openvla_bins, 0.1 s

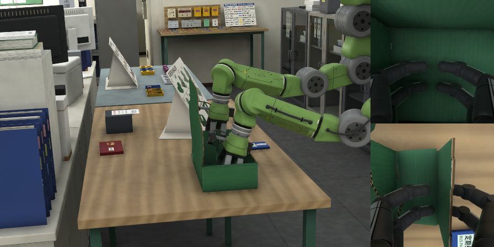R 99 71 1874, -14 96 25, -10 -26 96, 20, tips 19 -10 130, 18 27 131, -18 26 131, -18 -4 131. L 119 171 1655, -31 93 22, -9 -25 96, 13, tips 19 15 131, 18 -14 130, -18 -15 130, -18 14 130. Base. Camera 605, -4 -97 -26

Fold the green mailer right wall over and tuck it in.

127 129 129 128 128 130 35 128 129 128 128 128 128 128 128 128 128 128 128 128 128 128 128 128 128 27 128 128 128 128 128 128 128 128 128 128 128 128 128 128 128
